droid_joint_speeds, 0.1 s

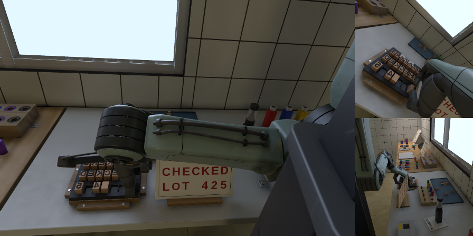R joints -106 -7 104 -34 -98 84, 94 352 41, -4 -7 -100, 96 28 -6, 7, tips 22 37 129, 24 72 131, 8 55 76, -13 52 67. Torso joints 730. Base. Camera -239 199 470, 83 14 -54, 22 -97 8

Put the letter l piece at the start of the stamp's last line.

[0.00, 0.00, 0.00, 0.00, 0.00, 0.00, 1.00, 0.005, -0.029, 0.013, -0.003, 0.027, 0.019, 0.000, 0.000, 0.000, 0.000, 0.000, 0.000, 0.000, 0.000, 0.000, 0.00]
